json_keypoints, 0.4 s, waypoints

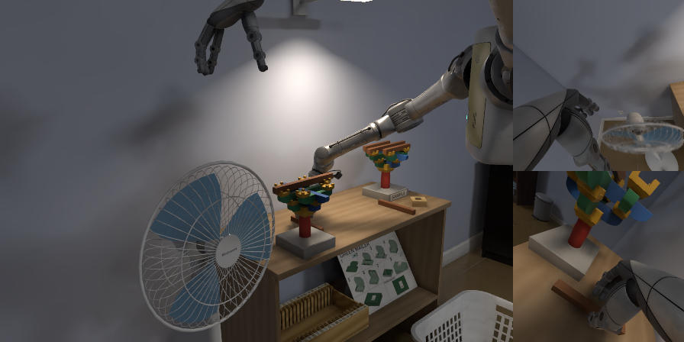R 623 -409 45, 0 0 -100, 58 81 0, 29, tips 15 28 134, 25 73 136, 7 73 136, -11 44 71. L 600 270 629, 0 0 -100, -100 0 0, 104, tips 9 10 133, 25 -112 135, 6 -113 135, -11 -113 131. Base. Camera 272 1029 629, 35 -90 -26, -94 -35 -5
{"right": {"points": [623.1, -409.0, 165.3, 608.7, -429.3, 45.4, 637.5, -389.1, 45.3], "thumb": [14.8, 27.7, 134.2], "index": [25.2, 73.5, 135.7], "middle": [7.0, 73.3, 135.5], "ring": [-11.1, 43.9, 70.8]}, "left": {"points": [599.8, 269.5, 749.4, 537.8, 269.6, 629.4, 661.5, 269.7, 629.3], "thumb": [8.8, 9.9, 133.1], "index": [24.9, -112.5, 134.8], "middle": [6.5, -112.6, 135.3], "ring": [-11.3, -113.3, 131.3]}, "base": [0.0, 0.0, 0.000]}

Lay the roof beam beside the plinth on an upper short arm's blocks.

{"right": {"points": [625.1, -407.6, 138.0, 610.7, -428.2, 18.1, 639.6, -387.8, 17.9], "thumb": [15.1, 27.3, 134.1], "index": [25.2, 73.0, 135.7], "middle": [6.9, 72.6, 135.6], "ring": [-11.2, 44.2, 70.3]}, "left": {"points": [600.2, 269.4, 749.3, 538.1, 269.3, 629.4, 661.8, 269.4, 629.2]}}
